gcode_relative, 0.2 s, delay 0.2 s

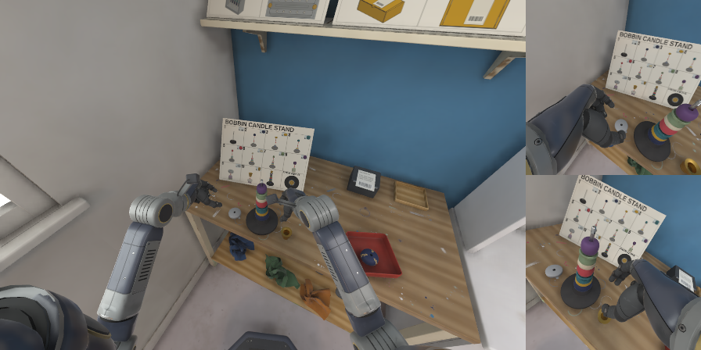R 506 -24 155, 9 28 -96, 100 -5 7, 47, tips 15 16 124, 24 78 126, 6 78 126, -10 41 66, -22 39 59. L 512 206 195, 31 -57 -76, -88 -48 1, 34, tips 15 -13 124, 15 -81 125, 6 -43 74, -10 -41 66, -21 -39 60. Base. Camera 114 9 705, 71 7 -70, 10 -100 0

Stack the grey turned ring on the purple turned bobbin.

T1 G91 G1 X-3.7 Y-4.7 Z-12.2 A-4.5 B0.8 C5.6 S47.6
T2 G91 G1 X16.3 Y-1.6 Z-36.2 A0.0 B0.0 C0.0 S42.8
